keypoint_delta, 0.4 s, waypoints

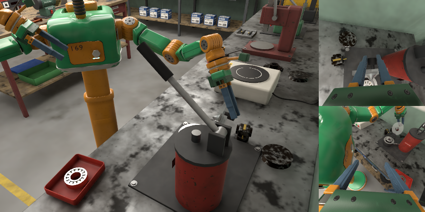R -342 309 800, 74 67 10, 15 -2 -99, 80. L 219 448 610, 30 80 -52, -49 -34 -80, 28. Camera 637, -2 56 83, 100 3 0

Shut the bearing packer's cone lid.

R498500502500500500500499500 L436504550506487491510476469
